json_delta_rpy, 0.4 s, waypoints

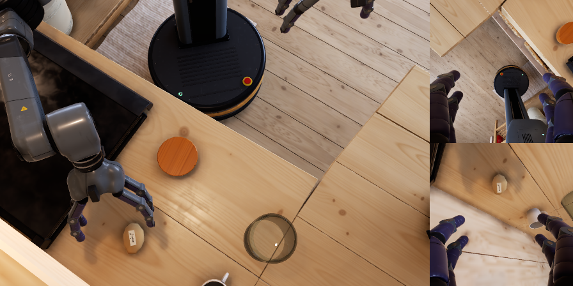R 831 -353 216, 58 0 -81, 0 100 0, 137, tips 22 -78 176, 22 78 176, -22 78 176, -22 -78 176. L 503 180 386, 0 0 -100, 0 -100 0, 151, tips 22 88 176, 22 -88 176, -22 -88 176, -22 88 176. Camera 945 -141 1101, -27 5 -96, 20 98 -1

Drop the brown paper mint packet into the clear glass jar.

{"right": {"position": {"x": 40.5, "y": -4.3, "z": -91.3}, "rotation": {"roll": -0.2, "pitch": -5.1, "yaw": 0.1}, "grip": 0.74, "thumb": {"thumb_x": 0.0, "thumb_y": 10.1, "thumb_z": 0.1}, "index": {"index_x": 0.0, "index_y": -16.9, "index_z": -0.1}, "middle": {"middle_x": 0.0, "middle_y": -16.9, "middle_z": -0.1}, "ring": {"ring_x": 0.0, "ring_y": 16.9, "ring_z": -0.1}}, "left": {"position": {"x": 0.8, "y": -0.4, "z": -0.3}}}
